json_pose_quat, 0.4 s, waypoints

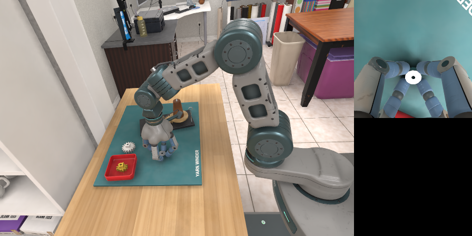R 557 -131 28, 0 0 -100, 15 99 0, 25, tips 0 -21 158, 22 0 158, 0 23 158, -22 0 158. Base. Camera 414 386 607, 10 -78 -62, -99 -5 -10
{"arm": {"position": [0.557, -0.131, 0.028], "rotation": [0.001, 0.075, 0.997, 0.000], "gripper": 0.025, "thumb": [0.000, -0.021, 0.158], "index": [0.022, 0.000, 0.158], "middle": [0.000, 0.023, 0.158], "ring": [-0.022, 0.000, 0.158]}, "base": [0.000, 0.000, 0.000]}

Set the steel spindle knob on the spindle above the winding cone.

{"arm": {"position": [0.557, -0.131, 0.027], "rotation": [0.000, 0.075, 0.997, 0.000], "gripper": 0.006, "thumb": [0.000, -0.008, 0.151], "index": [0.002, 0.000, 0.147], "middle": [0.000, 0.004, 0.147], "ring": [0.000, 0.000, 0.146]}}
